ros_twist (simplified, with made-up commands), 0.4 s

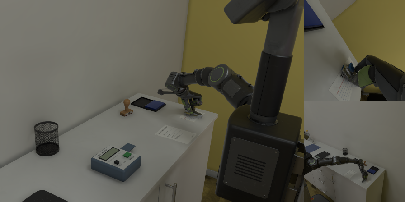R 427 -598 823, -35 -4 -93, -11 -99 8, 2, tips 17 39 113, 19 66 113, 6 50 62, -12 48 55, -26 46 51. Camera -23 726 1425, 42 -83 -38, -88 -48 7

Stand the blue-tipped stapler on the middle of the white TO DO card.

twist: {linear: {x: 0.000, y: 0.000, z: 0.000}, angular: {x: 0.00, y: 0.00, z: 0.00}}
gripper: {position: 0.005}
thumb: {thumb_x: -0.001, thumb_y: -0.016, thumb_z: 0.001}
index: {index_x: -0.002, index_y: 0.018, index_z: 0.002}
middle: {middle_x: 0.000, middle_y: 0.000, middle_z: 0.000}
ring: {ring_x: 0.000, ring_y: 0.000, ring_z: 0.000}
little: {little_x: 0.000, little_y: 0.000, little_z: 0.000}
